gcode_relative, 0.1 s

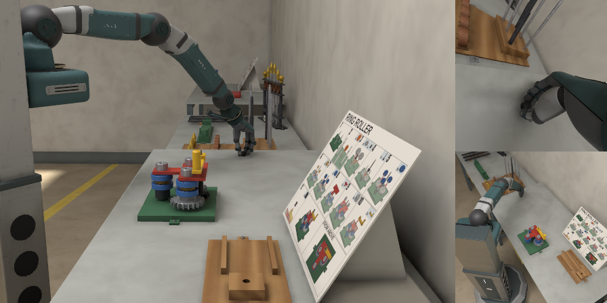R 780 -113 17, 0 0 -100, 98 -17 0, 17, tips 15 30 125, 24 63 125, 6 61 125. Base. Camera -636 -1165 437, 76 61 -23, 62 -78 1

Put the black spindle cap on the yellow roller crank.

G91 G1 X0.0 Y0.0 Z0.0 A0.0 B0.0 C0.0 S0.0
M100 (thumb) 0.1 2.8 -0.2
M100 (index) -0.1 -1.5 -0.3
M100 (middle) 0.0 -1.3 -0.1
